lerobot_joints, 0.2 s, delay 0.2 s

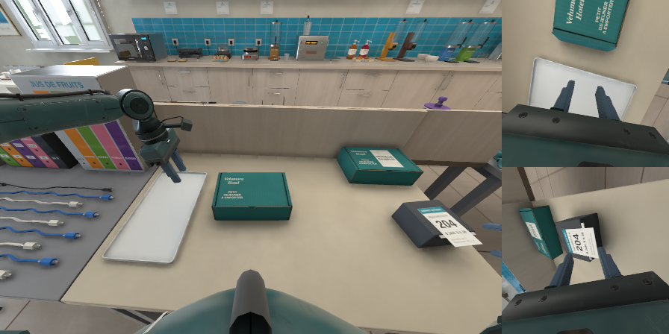R joints 127 134 -112 117 -95 69 -112, 301 -546 131, 64 6 -76, -76 -8 -65, 46. L joints 107 48 -110 94 110 -74 -49, 495 213 158, 0 -20 -98, -100 1 0, 40. Torso joints 363. Base. Head 0 40. Camera 114 0 501, 77 0 -64, 0 -100 0
{"right_j1.pos": 126.8, "right_j2.pos": 133.9, "right_j3.pos": -111.6, "right_j4.pos": 116.8, "right_j5.pos": -95.5, "right_j6.pos": 68.6, "right_j7.pos": -111.6, "right_grip.pos": 42, "left_j1.pos": 107.1, "left_j2.pos": 47.7, "left_j3.pos": -109.9, "left_j4.pos": 93.6, "left_j5.pos": 110.0, "left_j6.pos": -74.4, "left_j7.pos": -49.4, "left_grip.pos": 36, "t1.pos": 363.1, "forward.pos": 0.0, "left.pos": 0.0, "turn_left.pos": 0.0, "pan.pos": -0.1, "tilt.pos": 40.0}

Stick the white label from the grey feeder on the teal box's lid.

{"right_j1.pos": 128.7, "right_j2.pos": 132.5, "right_j3.pos": -120.7, "right_j4.pos": 114.4, "right_j5.pos": -99.8, "right_j6.pos": 61.8, "right_j7.pos": -110.6, "right_grip.pos": 47, "left_j1.pos": 107.1, "left_j2.pos": 47.7, "left_j3.pos": -109.9, "left_j4.pos": 93.6, "left_j5.pos": 110.0, "left_j6.pos": -74.4, "left_j7.pos": -49.4, "left_grip.pos": 36, "t1.pos": 362.7, "forward.pos": 0.0, "left.pos": 0.0, "turn_left.pos": 0.0, "pan.pos": -0.1, "tilt.pos": 40.2}
